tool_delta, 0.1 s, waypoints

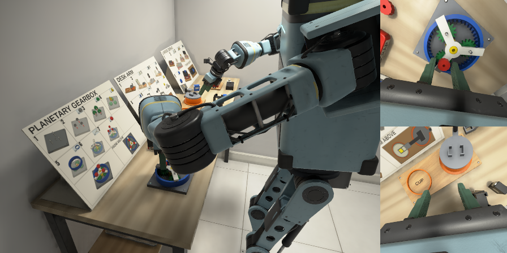R 78 453 1187, -40 87 28, 58 1 82, 60. L -93 516 656, 2 100 0, 11 0 -99, 34. Base. Camera 576, 0 49 87, 100 0 0

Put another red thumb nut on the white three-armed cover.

R500500500500500499500 L501500500500500470500 B500500500
